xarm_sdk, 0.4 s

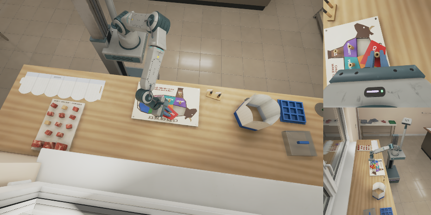R 419 -551 952, 60 -8 -79, -14 -99 -1, 15. Base. Camera 411 -833 1827, -4 34 -94, 99 13 0
arm.set_servo_cartesian([418.8, -550.5, 951.6, -179.3, -37.4, -8.6])
arm.set_gripper_position(113)
base.move(0.0, 0.0, 0.0)

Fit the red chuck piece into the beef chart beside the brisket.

arm.set_servo_cartesian([453.8, -525.7, 951.3, -179.5, -37.6, 10.0])
arm.set_gripper_position(4)
